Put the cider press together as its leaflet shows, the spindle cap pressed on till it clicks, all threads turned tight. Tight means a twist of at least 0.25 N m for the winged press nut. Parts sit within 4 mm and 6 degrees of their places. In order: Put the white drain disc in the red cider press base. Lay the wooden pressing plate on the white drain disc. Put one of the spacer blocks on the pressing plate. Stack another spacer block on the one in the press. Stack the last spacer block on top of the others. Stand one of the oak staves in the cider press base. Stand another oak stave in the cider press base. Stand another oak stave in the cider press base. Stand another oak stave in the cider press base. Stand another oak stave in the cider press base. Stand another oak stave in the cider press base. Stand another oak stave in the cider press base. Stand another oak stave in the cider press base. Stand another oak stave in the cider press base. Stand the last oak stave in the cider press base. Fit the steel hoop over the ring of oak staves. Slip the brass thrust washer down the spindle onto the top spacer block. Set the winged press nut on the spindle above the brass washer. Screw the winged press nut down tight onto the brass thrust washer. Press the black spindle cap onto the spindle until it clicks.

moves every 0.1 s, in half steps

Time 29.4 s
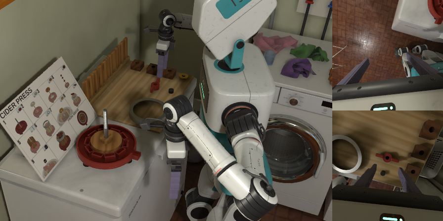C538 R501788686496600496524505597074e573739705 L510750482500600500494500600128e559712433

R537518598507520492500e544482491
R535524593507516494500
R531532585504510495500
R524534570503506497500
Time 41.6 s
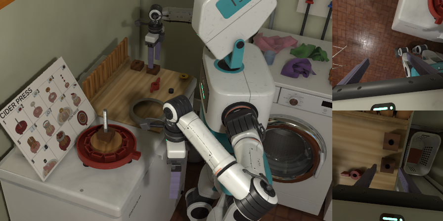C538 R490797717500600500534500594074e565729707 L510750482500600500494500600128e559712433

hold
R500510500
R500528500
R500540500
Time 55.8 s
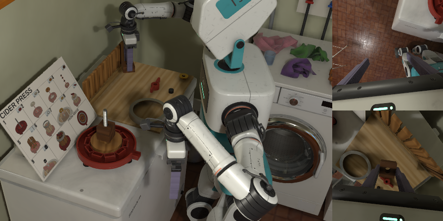C538 R463772668500600500471500596051e528718702 L510750482500600500494500600128e559712433

R485466395500466500500
R485466395498466499500
R485466395498466499500
R487468396498466499500
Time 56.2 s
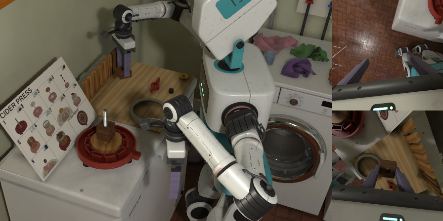C538 R459765645500600501448500585051e514714694 L510750482500600500494500600128e559712433

R487468396500466500500e436472445
R487468396500466500500e440468440
R485466395497466501500
R484466397497466501500
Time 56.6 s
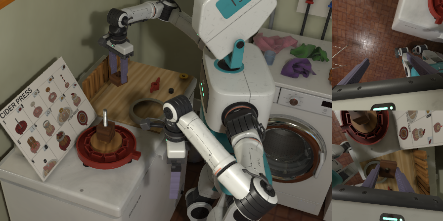C538 R457758622500600500428500569051e500707681 L510750482500600500494500600128e559712433

R484466397500466500500
R487468396500466500500
R487468396497466501500e462472416
R486474398497470501500e473460414
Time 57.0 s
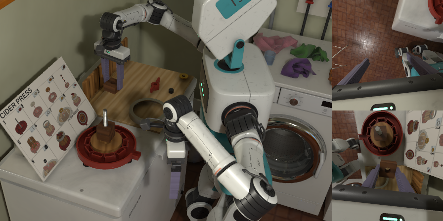C538 R453751600500600500412500548051e489702663 L510750482500600500494500600128e559712433

R487482401499476502500e478464412
R485492406499482502500e480482415
R487502413499490502500
R490508427499496502500
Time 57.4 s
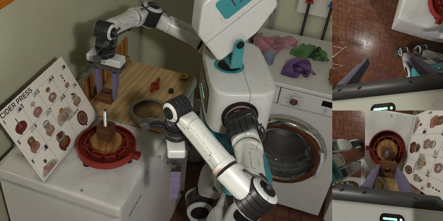C538 R451749579500600501406500535051e485697644 L510750482500600500494500600128e559712433

R494510444
R496508466
R497504486
hold
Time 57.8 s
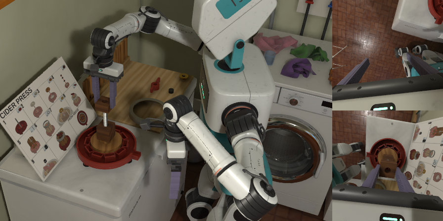C538 R450750571500600500406499535051e484698636 L510750482500600500494500600128e559712433

hold
hold
R501510503500498500500
R501522503
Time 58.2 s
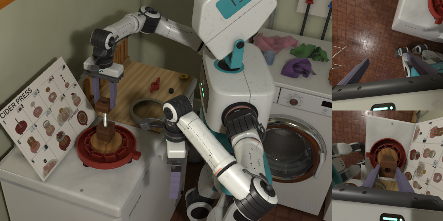C538 R450752571499600500406499534051e484698636 L510750482500600500494500600128e559712433

R499526502
R500526500
R500538500
R500552500
